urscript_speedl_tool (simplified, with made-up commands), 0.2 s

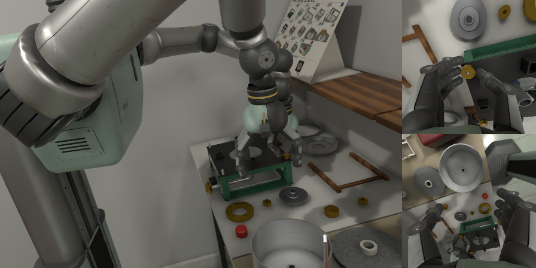R 92 355 625, 0 100 0, -100 0 8, 99, tips 0 -59 145, 23 58 147, 0 58 147, -23 58 147. L 201 524 972, 1 100 0, -99 1 14, 24, tips 0 20 145, 23 -18 146, 0 -22 147, -23 -18 146. Base. Camera 1448, -7 38 92, 99 17 0

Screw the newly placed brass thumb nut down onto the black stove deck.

right: speedl(in_tool([0.000, 0.000, 0.000, 0.00, 0.00, 0.00]), a=5)
right: rq_move(54)
right: set_thumb([0.000, 0.000, 0.000])
right: set_index([0.000, 0.000, 0.000])
right: set_middle([0.000, 0.000, 0.000])
right: set_ring([0.000, 0.000, 0.000])
left: speedl(in_tool([-0.005, 0.001, 0.000, 0.01, 0.02, 2.08]), a=5)
left: rq_move(239)
left: set_thumb([0.000, -0.030, -0.013])
left: set_index([0.000, 0.016, -0.008])
left: set_middle([0.000, 0.015, -0.007])
left: set_ring([0.000, 0.016, -0.007])
set_base([0.000, 0.000, 0.00])
